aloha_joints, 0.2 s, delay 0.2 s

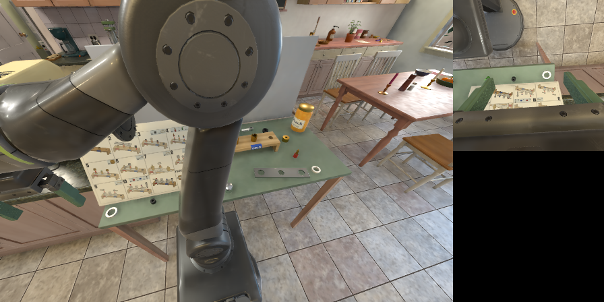R joints -88 2 90 0 89 88, 137 320 348, 0 0 -100, 0 100 0, 110. Torso joints 540. Base. Head -14 46. Camera -92 -19 662, 68 -17 -71, -24 -97 0
[-1.533, 0.031, 1.565, -0.001, 1.546, 1.533, 1.00, 0.540, 0.000, 0.000, 0.000, -0.245, 0.797]

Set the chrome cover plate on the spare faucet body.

[-1.483, 0.005, 1.582, 0.003, 1.554, 1.483, 0.65, 0.540, 0.000, 0.000, 0.000, -0.239, 0.798]
